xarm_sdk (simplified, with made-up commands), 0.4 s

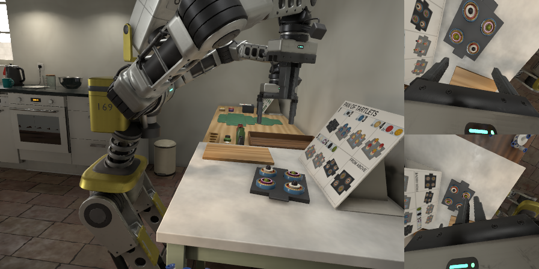R 420 -207 313, 0 0 -100, -89 -45 0, 12. L 465 19 204, 1 -5 -100, -100 -9 -1, 100. Base. Camera 219 -833 362, 0 97 -25, 100 1 5
right.set_servo_cartesian([419.5, -206.8, 312.6, -179.8, -0.1, -63.3])
right.set_gripper_position(89)
left.set_servo_cartesian([465.3, 19.4, 204.0, -179.7, -2.9, -84.9])
left.set_gripper_position(771)
base.move(0.0, 0.0, 0.0)

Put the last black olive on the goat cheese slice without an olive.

right.set_servo_cartesian([419.9, -206.8, 312.3, -179.8, -0.1, -63.3])
left.set_servo_cartesian([456.5, 45.4, 231.4, -180.1, -0.3, -84.9])
base.move(0.1, 0.0, 0.0)
